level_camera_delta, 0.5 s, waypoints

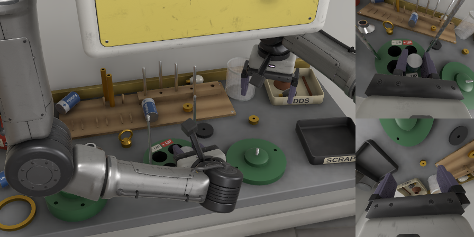R 204 656 860, 0 100 0, -96 0 28, 94. L 17 719 726, -34 34 88, 93 0 36, 32. Base. Camera 786, 0 65 76, 100 0 0

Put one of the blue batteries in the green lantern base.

R500500500 L500504500500500500515 B500500500
